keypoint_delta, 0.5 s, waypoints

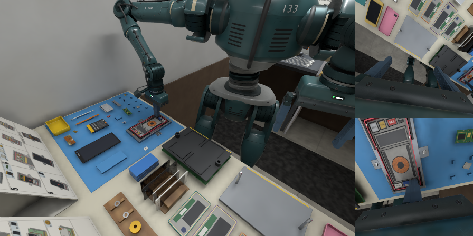R -81 498 657, -1 100 0, -72 -1 69, 0. L 296 260 283, 0 100 0, -92 0 40, 110. Base. Camera 532, 2 62 78, 100 -3 0

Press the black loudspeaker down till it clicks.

R500508500503499497497499503
